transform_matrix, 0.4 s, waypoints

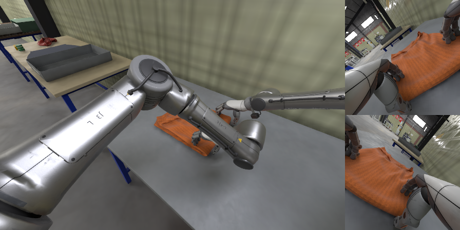R 680 -283 833, 7 8 -99, 64 76 11, 68, tips 12 9 134, 25 93 135, 7 93 135, -12 93 131. L 515 -153 833, 7 9 -99, -64 -76 -11, 66, tips 12 -10 134, 25 -92 135, 6 -92 135, -11 -93 131. Base. Head 0 42. Camera 140 -3 1362, 74 0 -67, 0 -100 0
right matrix: -0.768 0.636 0.071 0.680 0.640 0.764 0.084 -0.283 -0.001 0.110 -0.994 0.833; gripper: 0.068; thumb: 0.012 0.009 0.134; index: 0.025 0.093 0.135; middle: 0.007 0.093 0.135; ring: -0.012 0.093 0.131
left matrix: 0.767 -0.638 0.074 0.515 -0.642 -0.762 0.085 -0.153 0.002 -0.113 -0.994 0.833; gripper: 0.066; thumb: 0.012 -0.010 0.134; index: 0.025 -0.092 0.135; middle: 0.006 -0.092 0.135; ring: -0.011 -0.093 0.131
base: 0.000 0.000 0.000
head: 0.000 0.735

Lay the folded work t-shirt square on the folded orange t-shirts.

right matrix: -0.768 0.637 0.073 0.681 0.641 0.763 0.083 -0.283 -0.002 0.111 -0.994 0.821; gripper: 0.067; thumb: 0.011 0.009 0.134; index: 0.025 0.092 0.135; middle: 0.007 0.092 0.135; ring: -0.012 0.092 0.131
left matrix: 0.767 -0.638 0.075 0.515 -0.642 -0.762 0.083 -0.153 0.004 -0.112 -0.994 0.819; middle: 0.006 -0.091 0.135; ring: -0.011 -0.092 0.131
